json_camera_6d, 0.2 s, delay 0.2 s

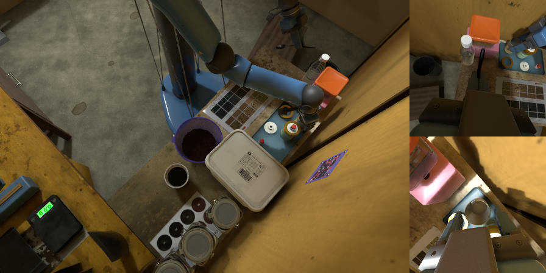R 408 -71 949, 30 24 92, 24 91 -32, 73. L 378 -368 925, 47 67 57, -69 68 -24, 6. Base. Camera 952, 0 -33 -94
{"right": {"position": [0.408, -0.071, 0.949], "rotation": [0.923, -0.321, -0.213, 0.245, 0.915, -0.321], "gripper": 0.073}, "left": {"position": [0.378, -0.368, 0.925], "rotation": [0.550, 0.287, -0.784, -0.692, 0.682, -0.236], "gripper": 0.006}, "base": [0.000, 0.000, 0.000]}

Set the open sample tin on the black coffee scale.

{"right": {"position": [0.417, -0.063, 0.980], "rotation": [0.922, -0.322, -0.216, 0.244, 0.914, -0.323], "gripper": 0.072}, "left": {"position": [0.378, -0.368, 0.925], "rotation": [0.550, 0.287, -0.784, -0.693, 0.681, -0.237], "gripper": 0.000}, "base": [0.000, 0.000, 0.000]}
